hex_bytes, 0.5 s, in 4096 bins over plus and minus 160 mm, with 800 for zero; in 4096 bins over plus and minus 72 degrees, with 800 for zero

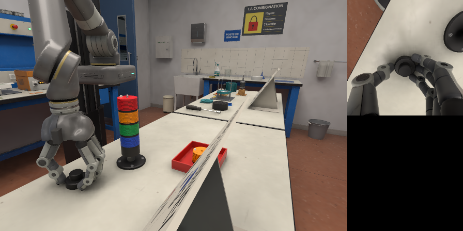R -253 298 423, 0 100 0, 99 0 12, 55, tips 0 -40 176, 30 24 178, 0 38 178, -30 22 178. Base. Camera 1191, 0 29 96, 100 -1 0

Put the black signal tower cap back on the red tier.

7F881046E800800800C008008227F08007E47FC8007DB7F58007DF7FC800800800
